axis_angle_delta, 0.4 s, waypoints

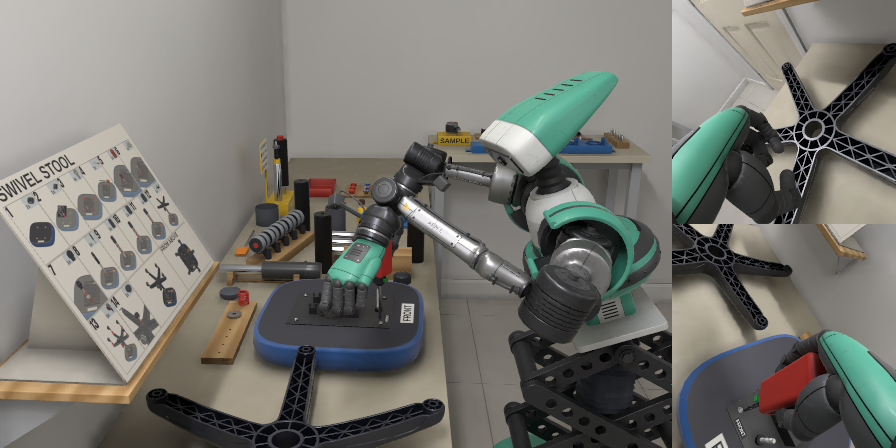R 487 116 226, 0 0 -100, 84 54 0, 34, tips 2 23 122, 22 69 125, 6 75 126, -14 74 121, -28 68 109. L 545 415 232, 7 -2 -100, -50 -86 -2, 11, tips 18 -29 106, 17 -65 108, 7 -43 74, -10 -40 66, -21 -39 59. Base. Camera 433 1518 777, 10 -94 -32, -99 -10 -2

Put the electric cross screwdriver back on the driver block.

right position: -0.1 0.0 0.3; rotation: -0.36 -0.80 -0.48 0.1; gripper: 1.9; thumb: 1.3 4.5 -2.0; index: -0.1 -2.3 -0.8; middle: -0.1 -1.8 -0.6; ring: 0.2 -0.5 -0.1; little: 0.0 0.0 0.0
left position: 0.0 0.0 0.0; gripper: 1.0; thumb: 0.0 -0.1 0.1; index: 0.0 0.0 0.0; middle: -0.1 0.0 -0.1; ring: 0.0 0.0 0.0; little: 0.0 0.0 0.0
base: 0.0 0.0 0.0
